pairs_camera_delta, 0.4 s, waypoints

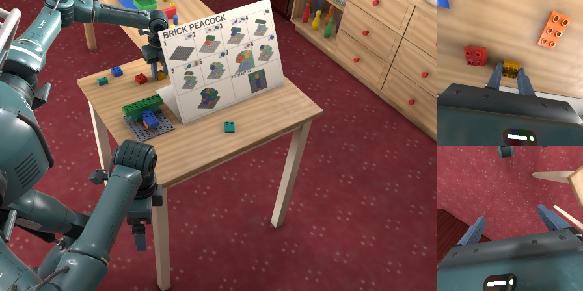R -163 164 1012, -6 68 74, -6 -74 67, 110. L -206 -255 1657, -6 67 74, 85 -36 40, 31. Base. Camera 1077, 6 -68 -74

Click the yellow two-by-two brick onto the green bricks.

L: position x=-2 y=-12 z=-15 rotation rx=+0.2 ry=-2.4 rz=-2.6 grip=-30 | base forward=+0 left=+0 turn_left=+0.0
